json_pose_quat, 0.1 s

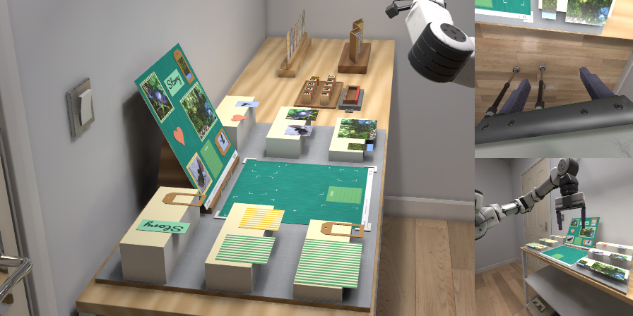R 514 -271 257, 1 -9 -100, 14 -99 9, 87. Base. Camera 870 1349 746, 5 -91 -41, -100 -4 -3
{"arm": {"position": [0.514, -0.271, 0.257], "rotation": [0.045, 0.996, 0.071, 0.003], "gripper": 0.087}, "base": [0.000, 0.000, 0.000]}

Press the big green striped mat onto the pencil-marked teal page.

{"arm": {"position": [0.532, -0.219, 0.242], "rotation": [0.082, 0.988, 0.131, 0.012], "gripper": 0.047}}
